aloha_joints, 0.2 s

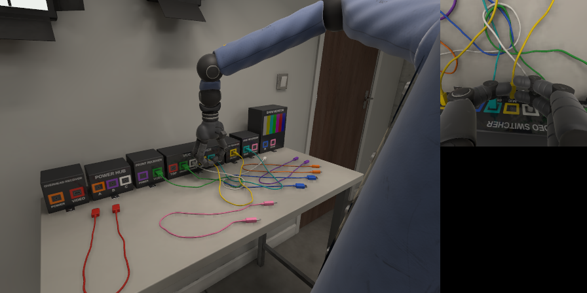R joints 114 33 -126 103 -65 11 68, 796 -222 58, 6 -4 -100, 3 100 -4, 2, tips 0 -15 159, 15 8 160, -15 12 161. Torso joints 659. Base. Camera 82 250 423, 77 -55 -33, -58 -81 0
[1.998, 0.570, -2.202, 1.792, -1.134, 0.183, 1.192, 0.02, 0.000, -0.015, 0.159, 0.015, 0.008, 0.160, -0.015, 0.012, 0.161, 0.659, 0.000, 0.000, 0.000]

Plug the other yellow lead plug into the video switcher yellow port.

[1.980, 0.565, -2.205, 1.769, -1.124, 0.170, 1.184, 0.00, 0.000, 0.005, 0.146, 0.015, -0.008, 0.151, -0.015, -0.005, 0.151, 0.659, 0.000, 0.000, 0.000]
